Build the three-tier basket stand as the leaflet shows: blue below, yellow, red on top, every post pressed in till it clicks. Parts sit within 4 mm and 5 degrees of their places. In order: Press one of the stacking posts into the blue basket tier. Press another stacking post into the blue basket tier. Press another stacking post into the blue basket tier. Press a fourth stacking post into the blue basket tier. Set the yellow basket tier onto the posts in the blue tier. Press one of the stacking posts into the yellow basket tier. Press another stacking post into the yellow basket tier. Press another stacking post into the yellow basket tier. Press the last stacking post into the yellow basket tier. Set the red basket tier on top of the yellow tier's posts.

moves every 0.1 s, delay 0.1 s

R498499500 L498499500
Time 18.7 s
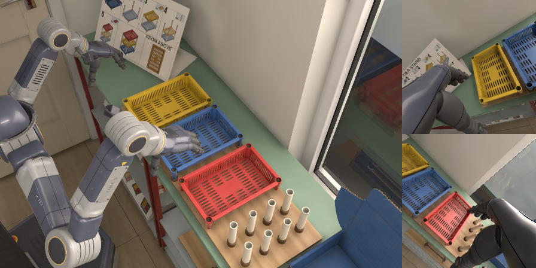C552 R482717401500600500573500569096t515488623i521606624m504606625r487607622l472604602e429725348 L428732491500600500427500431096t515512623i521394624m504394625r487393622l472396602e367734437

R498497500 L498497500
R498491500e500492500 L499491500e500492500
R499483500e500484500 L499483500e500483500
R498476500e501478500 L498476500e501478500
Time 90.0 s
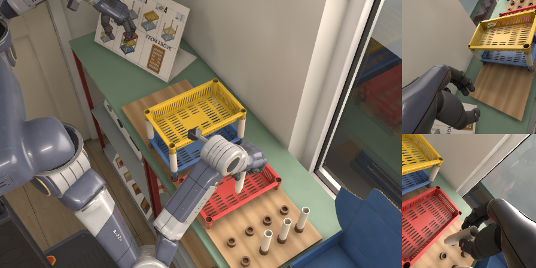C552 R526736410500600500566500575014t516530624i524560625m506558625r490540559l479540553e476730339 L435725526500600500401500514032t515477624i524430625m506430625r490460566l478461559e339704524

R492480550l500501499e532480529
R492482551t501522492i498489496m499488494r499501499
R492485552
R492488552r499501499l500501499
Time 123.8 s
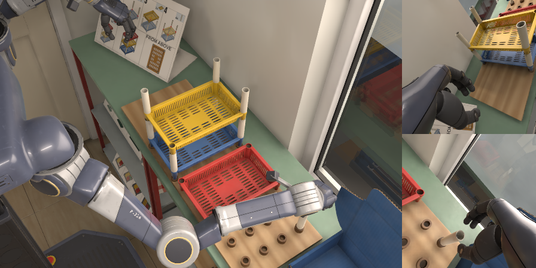C552 R574767395500600500566500575038t514521624i524573625m506574625r490540566l479539559e486723349 L435725526500600500401500514032t515477624i524430625m506430625r490460566l478461559e339704524

R499499501
hold
hold
R499499500
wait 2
R498504499t501504500i500495500m500495500
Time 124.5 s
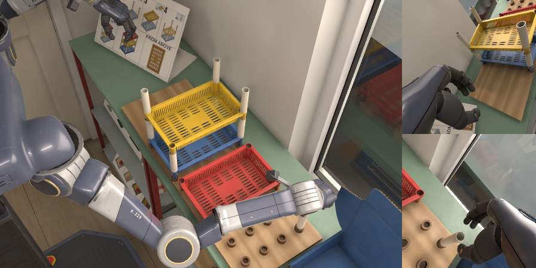C552 R574767395500600500566500575038t514521624i524573625m506574625r490540566l479539559e486723349 L435725526500600500401500514032t515477624i524430625m506430625r490460566l478461559e339704524

R498511499
R498519500t500504500i500495500m500495500
R498522500t500504500i500495500m500495500
R498520500i500495500m500495500e499503502
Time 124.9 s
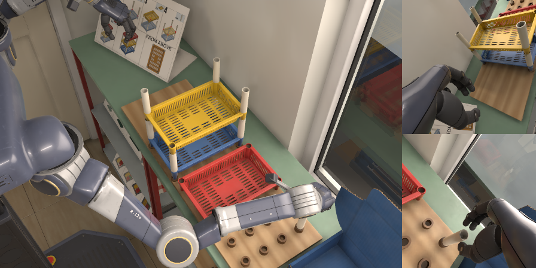C552 R574773395500600500566500575029t515525624i524568625m506568625r490540566l479539559e485726350 L435725526500600500401500514032t515477624i524430625m506430625r490460566l478461559e339704524

R498515500500501500500t500503500i500495500m500495500
R498507499t500504500i500495500m500495500
Ri500495500m500495500
Rt500504500i500495500m500495500
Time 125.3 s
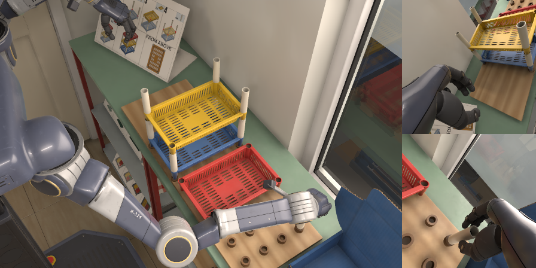C552 R573779395500600500566500575019t515528624i524562626m506562626r490540566l479539559e484726350 L435725526500600500401500514032t515477624i524430625m506430625r490460566l478461559e339704524

R499497499t500499500i500494500m500499500
R499488499500498500500t500505499i499498499m500498499
R499477500500496500500t501515496i499495498m500494497r500500498l500500498
R499462500500495500500t502519494i498495497m500493496r500500497
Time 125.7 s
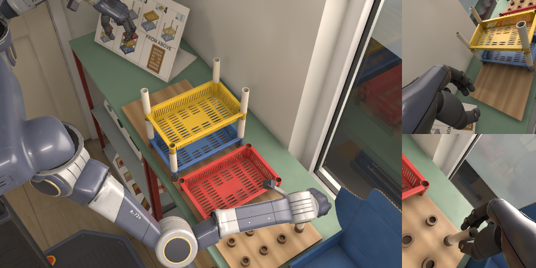C552 R573776395500600500565500576016t515528625i524559626m506560626r490540566l479539559e485725350 L435725526500600500401500514032t515477624i524430625m506430625r490460566l478461559e339704524

R496452501500493500500t502517495i499493497l501500497
R487449506500492500500t502517495i498491497m500491496r500500497
R476453512500491500500t502517495i498490497m500490496r500500497l501501497
R465463517500491500500t502520494i498489497m499489496e496499489
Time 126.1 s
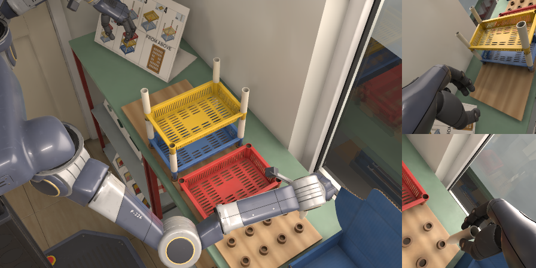C552 R570756397500600500556500583014t515531624i524559625m506560625r491540562l479539556e487721346 L435725526500600500401500514032t515477624i524430625m506430625r490460566l478461559e339704524

R457472521500492501500t502522492i498488496m499488495r500500497l500500498e492504489
R453477522500492501500l500500498e492507493
R453479523500492501500r499500497l500500498e493507496
R453480523500492501500l500501498e495505498
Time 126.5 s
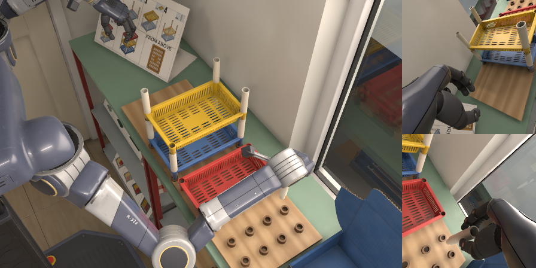C552 R551743406501600500545500589013t515531624i524559626m506560625r491540559l479540553e483723342 L435725526500600500401500514032t515477624i524430625m506430625r490460566l478461559e339704524

R453479523500492501500
R453479523500492501500r500501499l500501499
R452479524501492501500
R452480524501492501500
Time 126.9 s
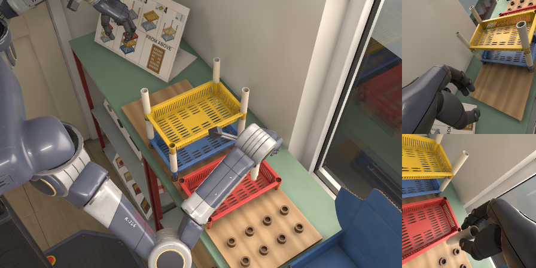C552 R531735416501600499535500594013t515531624i524559626m506560625r490541557l478541552e482725343 L435725526500600500401500514032t515477624i524430625m506430625r490460566l478461559e339704524

R452481523500492501500r500501499l500501499e506496506
R451484523500492501500e507495507
R451487523500492500500
R450491522500492500500r500502499
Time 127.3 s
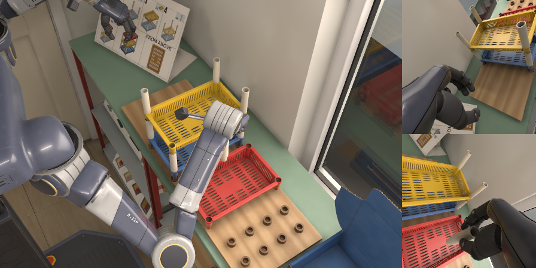C552 R510727427500600500523500597013t515531624i524559626m506560625r490542556l478542551e484724346 L435725526500600500401500514032t515477624i524430625m506430625r490460566l478461559e339704524

R449494522500492501500
R449497522500492501500
R451500521500492501500e507499518
R461505516500494500500
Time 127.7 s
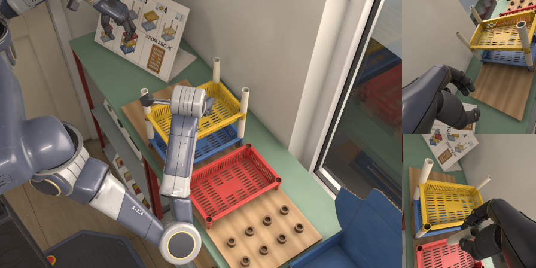C552 R488725437501600499511501599013t515531624i524559626m506560625r490543556l478542551e487724354 L435725526500600500401500514032t515477624i524430625m506430625r490460566l478461559e339704524

R473508510501496500500
R485508505
R495506501
R500504499
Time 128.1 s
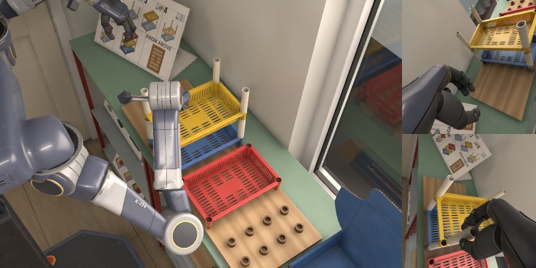C552 R478728442500600500506500600013t515531624i524559626m506560625r490543556l478542551e486726356 L435725526500600500401500514032t515477624i524430625m506430625r490460566l478461559e339704524

R500504498
hold
hold
hold
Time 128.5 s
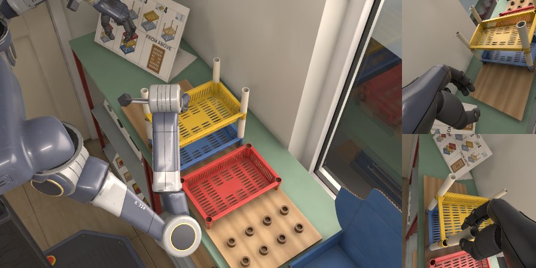C552 R478730441500600500506500600013t515531624i524559626m506560625r490543556l478542551e485727356 L435725526500600500401500514032t515477624i524430625m506430625r490460566l478461559e339704524

hold
hold
R500500498
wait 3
R499501499
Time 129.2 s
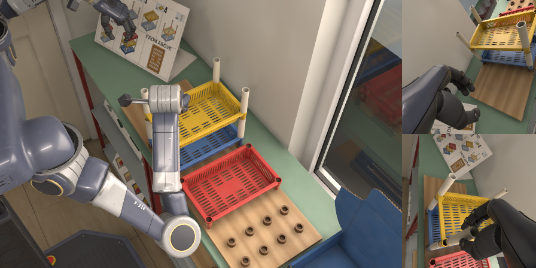C552 R479730441500600500506500600013t515531624i524559626m506560625r490543556l478542551e485727356 L435725526500600500401500514032t515477624i524430625m506430625r490460566l478461559e339704524

R499503498
R498504498
R498505498
R499505499
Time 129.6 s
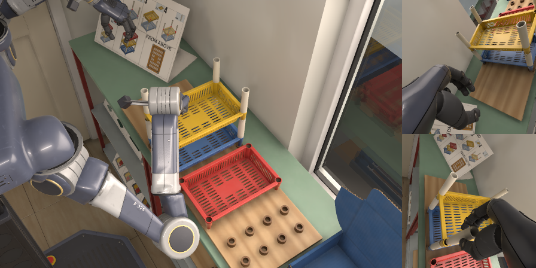C552 R478732441500600500506500600013t515531624i524559626m506560625r490543556l478542551e484729355 L435725526500600500401500514032t515477624i524430625m506430625r490460566l478461559e339704524

R500505500
R500505500
R501505500
R501505500
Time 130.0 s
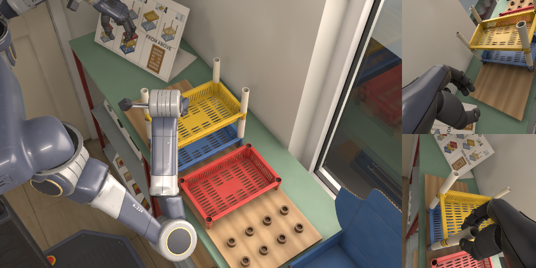C552 R478734441500600500506500600013t515531624i524559626m506560625r490543556l478542551e482730354 L435725526500600500401500514032t515477624i524430625m506430625r490460566l478461559e339704524

R500505499
R499505498
R498505498
R499505499
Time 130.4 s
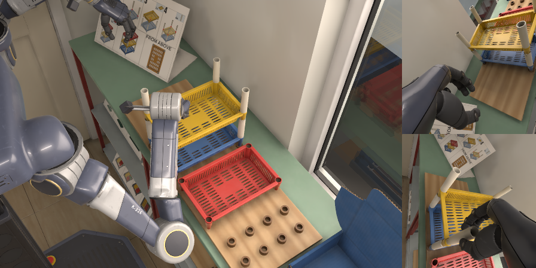C552 R478737441500600500506500600013t515531624i524559626m506560625r490543556l478542551e481732354 L435725526500600500401500514032t515477624i524430625m506430625r490460566l478461559e339704524

R500505499
R500505499
R499505499
R499505499
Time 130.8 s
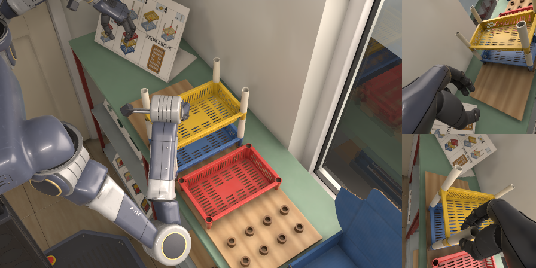C552 R478739441500600500506500600013t515531624i524559626m506560625r490543556l478542551e479734353 L435725526500600500401500514032t515477624i524430625m506430625r490460566l478461559e339704524

R499505498
R500505498
R500507499
R500509499
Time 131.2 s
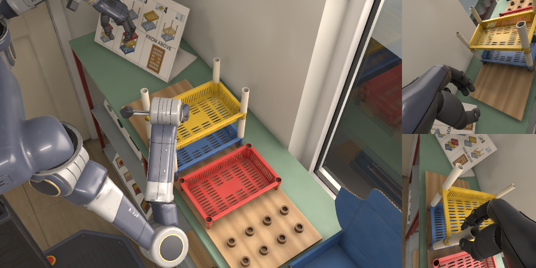C552 R478740441501600501506499600013t515531624i524559625m506559625r490543556l478542551e478735353 L435725526500600500401500514032t515477624i524430625m506430625r490460566l478461559e339704524

R500500499500500500500
hold
hold
hold
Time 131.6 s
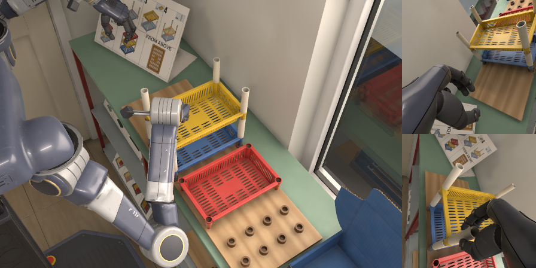C552 R478740441500600501506499600013t515531624i524558625m506559625r490543556l478542551e478735353 L435725526500600500401500514032t515477624i524430625m506430625r490460566l478461559e339704524

hold
hold
R500500499499500500500t502520493i498490496m500490495 L509498494500499500500
R500499499t501509497i499495498m500495498 L520497488500497500500
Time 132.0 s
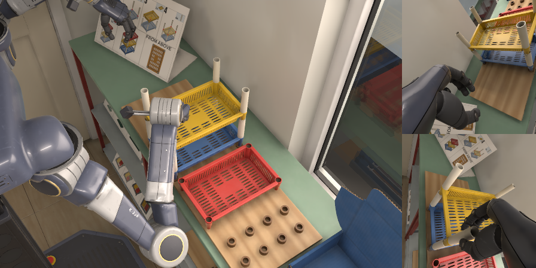C552 R478740441501600500506500600013t515531624i524559625m506559625r490543556l478542551e478734353 L436724525500600500401500514032t515477624i524430625m506430625r490460566l478461559e340703525

Rt500499500i500501500m500501500 L532495481500496500500
R499498498t500498500i500502500m500502500 L542493476500494500500e537485515
R499495498500501500500t500498500i500503500m500503500 L546493472500493500500e544482514
R500490498500502500500t500497500i500504500m500504500 L546493470501493499500e549483510
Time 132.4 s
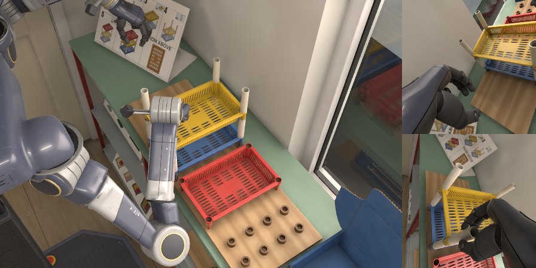C552 R478739441500600500507500600019t515528624i524561625m506562625r490543556l478542551e479734353 L453722516499600500400499505032t515477624i524430625m506430625r490460566l478461559e355697530

R501477499500505500500t500493500i500510500m500508500r500499502l500499501 L542494465501493499500e550485506
R505467498500509500500t500495500i500508500r500498506l501498505 L538495461500493499500e548484503
R521472495500512500500t500498500m500505500r500498504l500498504 L533497457500493500500
R540482493500514500500r500497504l501498504 L529498453500493500500
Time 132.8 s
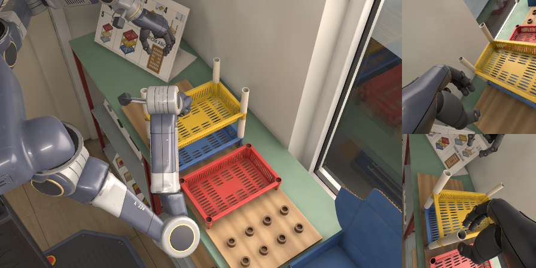C552 R483728440501600500519500598032t515523624i524570625m506569625r490541560l478540554e486727356 L471720499499600500400499495032t515477624i524430625m506430625r490460566l478461559e377690532

R551492491500514501500r500498504l500499504 L527499451500493499500
R554499490500514500500 L526500450500494499500e551489485
R554502490500514499500 L526500450500494500500e550487482
R553502491500513499500r500500502l501500502 L525499451500493500500e550489477
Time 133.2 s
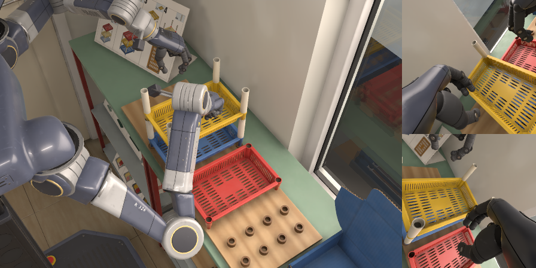C552 R506726437500600499540501592032t515523624i524570625m506570625r490539564l478539558e487724353 L483720478499600500401499485032t515477624i524430625m506430625r490460566l478461559e399685526

R553503491500513499500 L525499451500493499500e550491471
R553505492501513499500r500501501 L525500451500493499500e548493467
R552511495501514499500r500501501 L525499452500493500500e545492462
R549519498500515499500 L524500452500493500500e541494459
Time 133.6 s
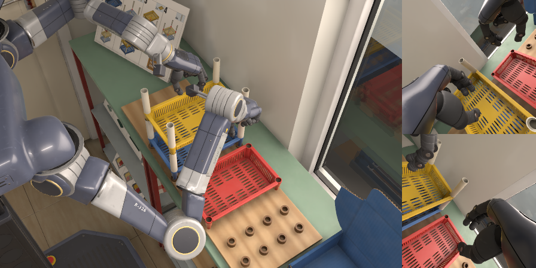C552 R530729433499600500557500582031t515523624i524570625m506570625r490540565l479539560e489721353 L494720456499600500403499475032t515477624i524430625m506430625r490460566l478461559e420681511

R541530503500515499500 L522504451500493499500e537498456
R534539508500515499500 L517510451500493498500e532502455
R527545512500514499500 L507522455501492497500e525508460
R521548515500513499500e497508509 L496532461502491496500e518513465
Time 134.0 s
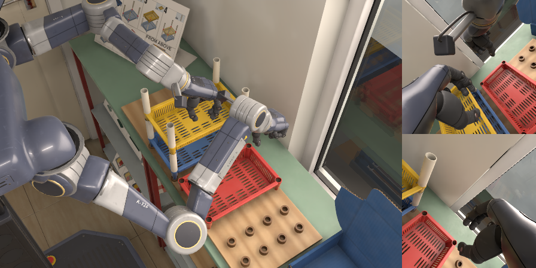C552 R547745436499600500574501567031t515523624i524570625m506570625r491540566l479539560e488724358 L502726435501600501407501464032t515477624i524430625m506430625r490460566l478461559e434682492

R518549515500513499500e496511517 L487540469502492495500e512518473
R517549514500512499500e494513522 L480545476502492495500e507523479
R511552512500508499500e492513518 L477547480502493495500e505525480
R506551507500505498500e491512512 L478548482502493495500e503526480
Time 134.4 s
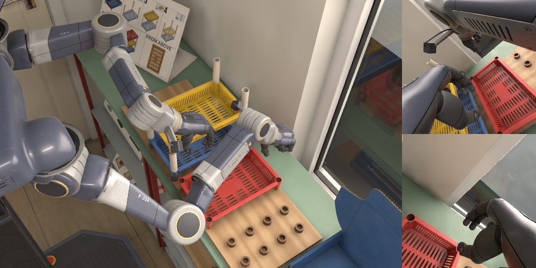C552 R555767441499600500584501554031t515523624i524570625m506570625r490540566l479539560e486728365 L496745424508600505412509453032t515477624i524430625m506430625r490460566l478461559e438691482

R501541503 L482550486502495496500e501527482
R498528501 L487552490501496498500e499528483
R497515501 L493552495501498499500e496528488
R497504501500500500500 L497550499e495525490
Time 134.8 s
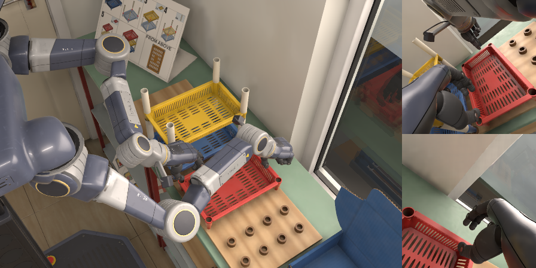C552 R556781441500600500585500552031t515523624i524570625m506570625r490540566l479539560e483732367 L491768419511599508416514448032t515477624i524430625m506430625r490460566l478461559e438703474

L498540501e495519493
R498499501 L498527501e496513495
L498513500e498506498
L498504500
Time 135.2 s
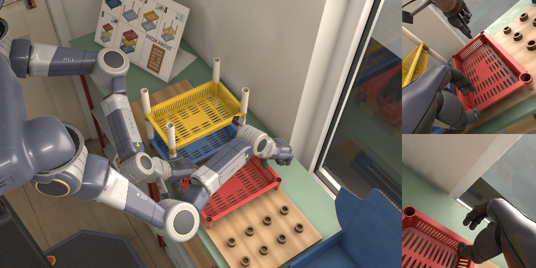C552 R556781442500600500585500552031t515523624i524570625m506570625r490540566l479539560e483732367 L490781419511599508416514448032t515477624i524430625m506430625r490460566l478461559e436709471

hold
hold
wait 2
R498498502 L498499502
hold
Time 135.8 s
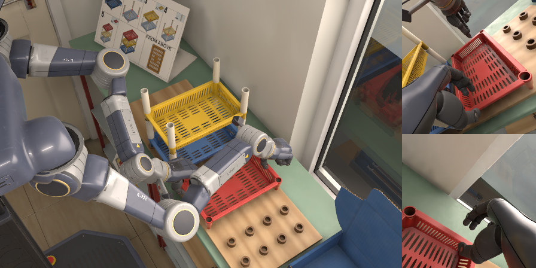C552 R556781442500600500585500552031t515523624i524570625m506570625r490540566l479539560e483732367 L490781420512599508416514448032t515477624i524430625m506430625r490460566l478461559e436709472

hold
hold
R498505500t500504500i500495500m500495500 L499505500t500496500i500505500m500505500
R497512500 L499512500
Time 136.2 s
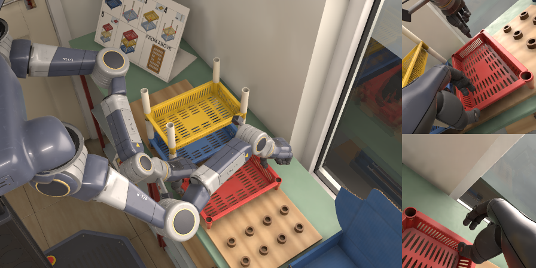C552 R555782442500600500585500552030t515524624i524569625m506569625r490540566l479539560e483732367 L490782420511599508416514448030t515476624i524431625m506431625r490460566l478461559e436710472

R497519499i500495500m500495500 L499519500t500496500m500505500
R497523499t500503501i500495500m500495500 L500523501t500496500i500505500m500505500
R497520499t500503501i500495500m500495500 L500521501i500505500m500505500e498508493
R497515499t500503500i500495500m500495500 L499515500t500497500i500505500m500505500
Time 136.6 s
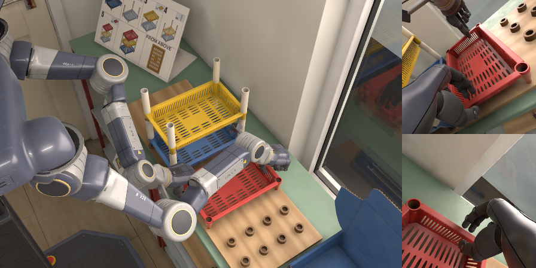C552 R555791442500600500585500553019t516528625i524562626m506562626r490540566l479539560e481735368 L491791420511599508416514448018t515471624i524438625m506438625r490460566l478461559e435714469

R498507500t499505500i500494500m500495500 L499507500t500497500i500505500m500505500
R498501500t499506500i500494500m500495500 Lt500496500i500505500m500505500
Ri500494500m500495500 Lt500496500i500505500m500505500
Rt500501500i500494500m500494500 Lt500496500i500502500m500501500
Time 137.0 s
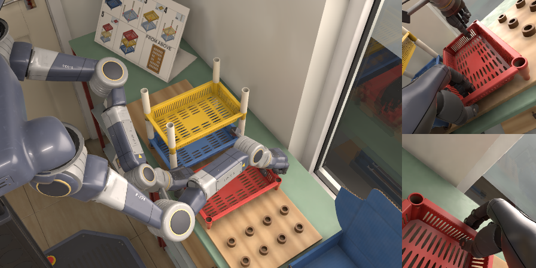C552 R554793442500600500585500553008t515533625i524556626m506556626r490540566l479539560e481735369 L491793420512599508416514448010t515467624i524443626m506443626r490460566l478461559e434715469

Ri500495500m500494500 Lt500496500i499500499m500500499
Rt501508498i499497499m500498499 Lt500496500
Rt502518495i498494497m500497497r500500498l500500498 Lt500496500i500499500
R499498500t502526491i497491495m499494495r500500497l500500497 L499498500t500494498i500504499m500504499r500500499
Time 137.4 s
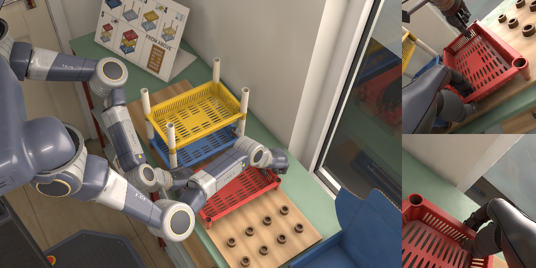C552 R554793442500600500585500552004t515534625i524554626m506551624r491540566l479539559e481735369 L491793420512599508416514448007t515463624i524442625m507442625r490460566l478461559e434715468

R499489501t502524491i497490495l501500497 L499489500t501488495i499510497m499509496r500500497l501500498
R499476501i497488495m499494497r500500497l501500497 L498477500t502482492i497513495m499513494
R499461500r500500497 L498463500t501484493r500500497l501499497e505483511
R500450500l500500497e511487493 L498453500t501485494r500500497e507477511
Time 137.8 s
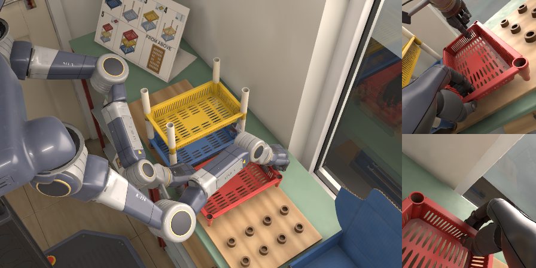C552 R554784442499600499585501552000t515536624i524553625m505550623r491540562l480539556e482734367 L491784420512599508416515448001t516460623i523444625m507444625r490460563l479461557e436711471

R500444500r499500497e514483495 L498447500i498511496r500500497l501500497e507474511
R500443500e514482497 L498446500r500500497l500500498e506474510
R500442501t502522491r500501497l500501498e515480499 L498445500r500500497l500500498e505474509
R500442500e516478501 L498445500l500500498e504474507
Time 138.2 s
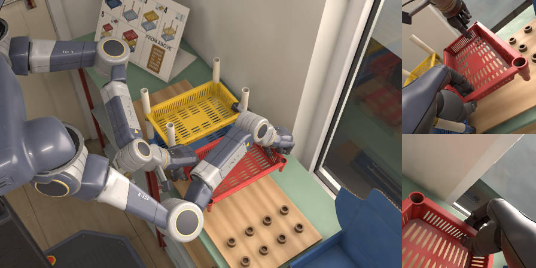C552 R554761442500600500585501552000t515536624i524553625m505549623r490540559l479539553e488726365 L491760420513599508416515448001t515460623i523444625m507444625r490460560l479460554e438699476

R499442500e516476502 L498445500r500499497l500499498e504474505
R499442501r499501499l500501499e516474504 L498445500e503474504
R499442501e515472505 L498445500e502473503
R499442501e514471507 L497446501r499499499l500499499e501473502
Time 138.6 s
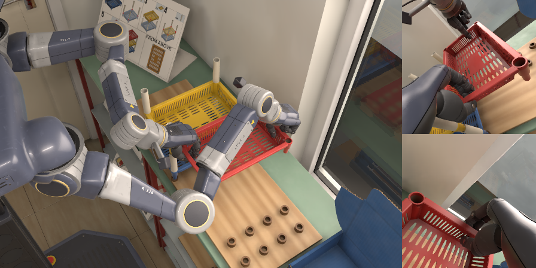C552 R554737442499600500585501552000t515536624i524553625m505549623r490541557l479541552e494716366 L491736420512599508416515448001t515460623i523444625m507444625r490459557l479459552e440687477

R495445506r500501499l500501499e513471511 L494448506e499474506
R490451514e512472515 L489453513e497478514
R482468529e507480522 L481470528r500498499l500499499e489485529
R475485542e503488529 L473488541e482484543
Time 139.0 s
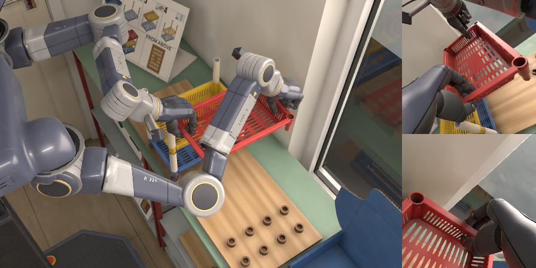C552 R550718448499600500585501552000t515536624i524553625m505549623r490542556l478542551e499705373 L487718426512599508416515448001t516460623i523444625m507444625r490458556l478458552e438678484

R471495548e500493532 L470497547e475478549
R470498549e497494534 L469499548e469479547
R470498547e496493535 L468500546e467489546
R470498545t501523491i498490496r500501499e494492536 L469500544e463498545
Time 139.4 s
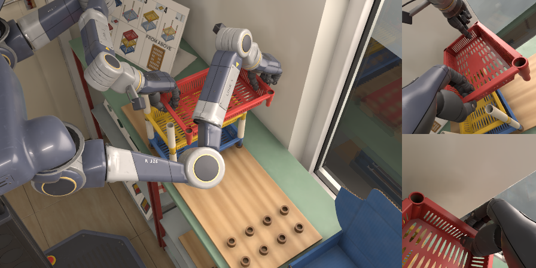C552 R538717469499600499585501553000t515535624i524553625m505549623r490542556l478542551e498702387 L475717447513599508416515448001t516460623i523444625m507444625r490457556l478458551e425670504

R472498543e492492536 L471500543e460503542
R475500540e491492533 L474501539e460504536
R483504527 L482506526e471506524
R492508512 L491510511t501486495i498512495e486507512
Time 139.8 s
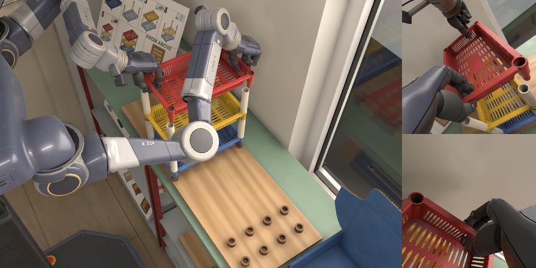C552 R528718485499600499585501552000t515535624i525552625m505549623r490543555l478542551e495699400 L464718464513599508416515448001t515460623i523444625m507444625r490457556l478458551e409671519

R499508502 L497509501
R502505498 L500505498
hold
hold
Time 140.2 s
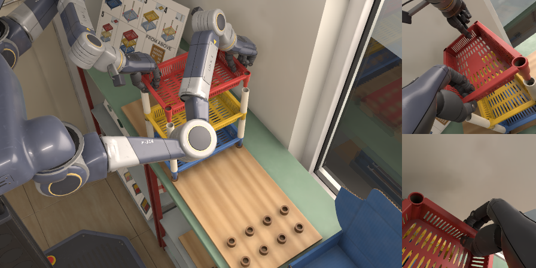C552 R527721486499600499585501552000t515535624i525552625m505549623r490543555l478542551e494700400 L464721464512599508416515448001t515461623i524444625m507444625r490457556l478458551e408673520

hold
R500499500
R501501499501500499500 L499502498
R502503498 L500505498
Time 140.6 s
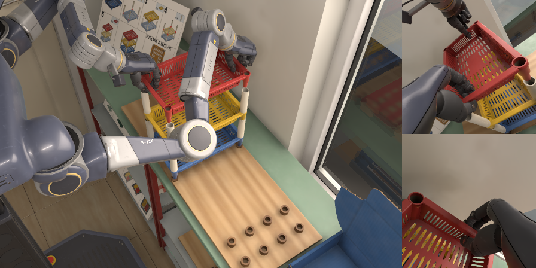C552 R527721486499600500585501552000t515535624i525552625m505549623r490543555l478542551e494701400 L464721465512599508416515448001t515461623i524444625m507444625r490457556l478458551e408673520

R503504498 L500506498500501501500
R502504499501500499500 L500505498
R501504499 L499506498
R501505499 L499506498
